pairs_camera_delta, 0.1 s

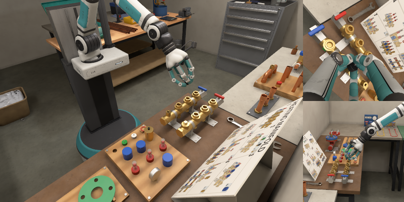R 169 -92 787, 57 81 15, -67 56 -48, 17, tips 0 -9 146, 7 1 145, 7 11 145, -15 23 147, -20 -5 146. Base. Camera 585, -5 -79 -61

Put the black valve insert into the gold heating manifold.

position x=+1 y=+2 z=+0 rotation rx=-0.4 ry=+0.2 rz=-0.3 grip=-15 thumb thumb_x=-1 thumb_y=+6 thumb_z=-3 index index_x=-9 index_y=-1 index_z=-5 middle middle_x=-5 middle_y=-3 middle_z=-3 ring ring_x=+7 ring_y=-14 ring_z=-6 little little_x=+9 little_y=+6 little_z=-5 | base forward=+0 left=+0 turn_left=+0.0
